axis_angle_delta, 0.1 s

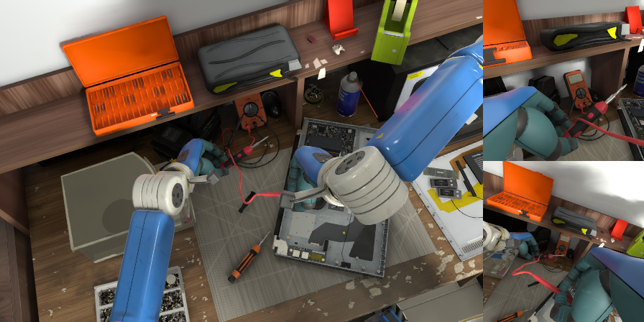R 431 100 295, 3 35 -94, 89 -44 -13, 0, tips 18 36 106, 19 52 109, 7 45 62. L 630 148 125, -12 -56 -82, -98 21 0, 11, tips 15 -33 124, 21 -59 125, 3 -59 125. Camera 169 279 990, 45 -17 -87, -48 -88 -7

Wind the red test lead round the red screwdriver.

right position: -1.5 2.6 -2.9; rotation: -0.57 0.24 -0.79 1.3; thumb: 0.1 0.8 -0.4; index: 0.1 -0.8 -0.6; middle: 0.0 -0.1 0.1
left position: 0.7 0.1 0.6; rotation: -0.95 0.20 0.22 4.5; gripper: 0.0; thumb: 0.2 -2.1 -0.8; index: -0.1 1.3 -0.6; middle: 0.1 0.8 -0.4
